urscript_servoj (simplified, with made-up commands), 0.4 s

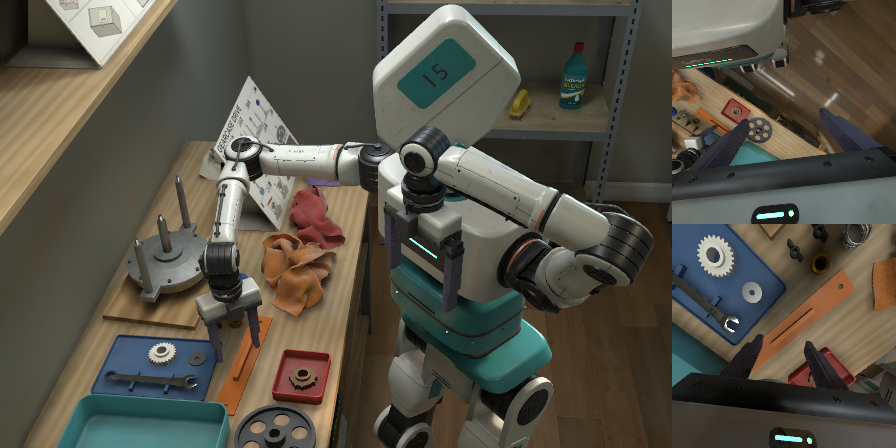R joints 86 55 -97 106 86 -81 -30, 443 -261 74, 0 1 -100, -99 15 1, 76. L joints 156 36 -104 107 -32 101 -110, 272 139 447, 0 0 -100, 0 100 0, 128. Torso joints 390. Base. Camera 951 866 1330, -46 -65 -61, -80 60 -4
right: servoj([1.5067, 0.9567, -1.6871, 1.8499, 1.4969, -1.4156, -0.5171])
right: rq_move(104)
left: servoj([2.7185, 0.6327, -1.8093, 1.8633, -0.5661, 1.7676, -1.9208])
left: rq_move(0)
set_torso([0.390])
set_base([0.000, 0.000, 0.0000])

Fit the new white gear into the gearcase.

right: servoj([1.4679, 0.9493, -1.6474, 1.5188, 1.5156, -1.4096, -0.2517])
left: servoj([2.7179, 0.6327, -1.8098, 1.8648, -0.5666, 1.7664, -1.9208])
